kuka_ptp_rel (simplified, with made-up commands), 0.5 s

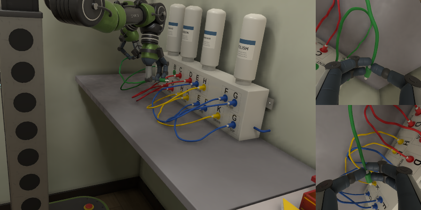R joints -31 -20 112 -9 -109 1, 336 -111 143, 42 7 -91, 76 52 39, 3, tips 0 -13 128, 12 4 131, -12 11 130. L joints -6 -12 104 -34 -110 -54, 376 257 143, 14 3 -99, -57 82 -6, 3, tips 0 13 128, 12 -3 130, -12 -11 131. Torso joints 821. Base. Camera -188 -1060 436, 46 82 -34, 89 -46 9

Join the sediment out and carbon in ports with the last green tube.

R: PTP_REL {A1 3.65, A2 4.71, A3 -2.98, A4 -8.41, A5 -1.82, A6 -19.31}
R: GRIP(0.0)
L: PTP_REL {A1 -11.43, A2 7.18, A3 -8.83, A4 -3.09, A5 4.28, A6 -4.92}
L: GRIP(0.0)
